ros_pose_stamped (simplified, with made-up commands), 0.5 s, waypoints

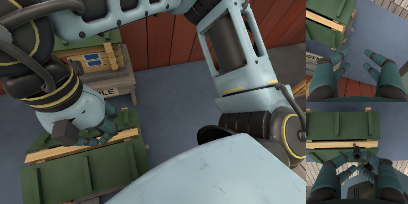R 260 1 1086, 0 -1 -100, -35 -94 0, 14, tips 19 -14 131, 19 15 131, -19 8 128, -19 -8 128. L 419 258 1110, 0 -1 -100, -3 100 -1, 33, tips 19 25 131, 19 -24 131, -19 -25 131, -19 24 131. Base. Camera 112 -39 1338, 47 -33 -81, -57 -82 0
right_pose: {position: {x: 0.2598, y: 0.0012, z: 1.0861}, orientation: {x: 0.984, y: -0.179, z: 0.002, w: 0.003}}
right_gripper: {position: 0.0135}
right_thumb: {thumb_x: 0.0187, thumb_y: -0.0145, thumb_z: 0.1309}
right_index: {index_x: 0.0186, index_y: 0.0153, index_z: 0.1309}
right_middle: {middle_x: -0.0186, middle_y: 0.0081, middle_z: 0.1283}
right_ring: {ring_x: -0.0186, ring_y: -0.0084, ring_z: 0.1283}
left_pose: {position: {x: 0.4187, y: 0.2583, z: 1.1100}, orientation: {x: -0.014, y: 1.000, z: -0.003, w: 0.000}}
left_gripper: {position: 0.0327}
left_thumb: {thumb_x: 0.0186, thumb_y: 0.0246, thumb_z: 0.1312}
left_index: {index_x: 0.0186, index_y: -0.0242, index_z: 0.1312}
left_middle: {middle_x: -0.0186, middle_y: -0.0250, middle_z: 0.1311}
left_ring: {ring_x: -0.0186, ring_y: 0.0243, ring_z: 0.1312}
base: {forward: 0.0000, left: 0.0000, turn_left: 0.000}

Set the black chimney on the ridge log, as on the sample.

right_pose: {position: {x: 0.2545, y: 0.0137, z: 1.0742}, orientation: {x: 0.985, y: -0.173, z: 0.001, w: -0.002}}
right_gripper: {position: 0.0002}
right_thumb: {thumb_x: 0.0187, thumb_y: -0.0090, thumb_z: 0.1291}
right_index: {index_x: 0.0186, index_y: 0.0076, index_z: 0.1282}
right_middle: {middle_x: -0.0186, middle_y: 0.0078, middle_z: 0.1282}
right_ring: {ring_x: -0.0186, ring_y: -0.0080, ring_z: 0.1282}
left_pose: {position: {x: 0.4190, y: 0.2576, z: 1.1101}, orientation: {x: -0.014, y: 1.000, z: -0.003, w: 0.000}}
left_gripper: {position: 0.0330}
left_thumb: {thumb_x: 0.0186, thumb_y: 0.0243, thumb_z: 0.1310}
left_index: {index_x: 0.0186, index_y: -0.0239, index_z: 0.1312}
left_middle: {middle_x: -0.0186, middle_y: -0.0251, middle_z: 0.1310}
left_ring: {ring_x: -0.0186, ring_y: 0.0241, ring_z: 0.1308}
base: {forward: -0.0001, left: 0.0000, turn_left: 0.000}
